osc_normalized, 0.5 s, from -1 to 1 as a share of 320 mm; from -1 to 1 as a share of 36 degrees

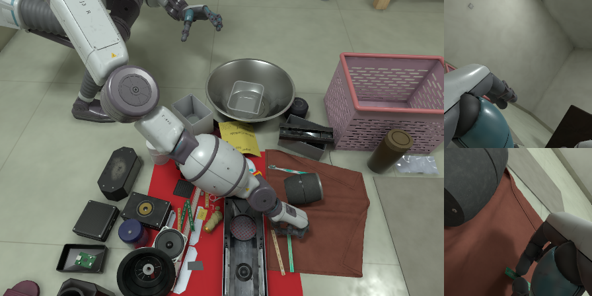R 844 -629 30, 4 -27 -96, 100 -7 6, 0, tips 24 45 134, 27 71 136, 9 55 81. L 488 54 348, 13 -98 -16, -91 -5 -40, 119, tips 21 13 152, 30 -130 154, 6 -130 154. Camera 631 -953 992, -3 57 -82, 100 6 0

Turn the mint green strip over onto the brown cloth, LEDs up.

[-0.032, 0.008, 0.164, 0.000, 0.000, 0.000, 1.00, 0.000, 0.000, 0.000, 0.000, 0.000, 0.000, 0.000, 0.000, 0.000, 0.000, 0.001, 0.000, 0.000, 0.000, 0.000, -1.00, 0.000, 0.000, 0.000, 0.000, 0.000, 0.000, 0.000, 0.000, 0.000]
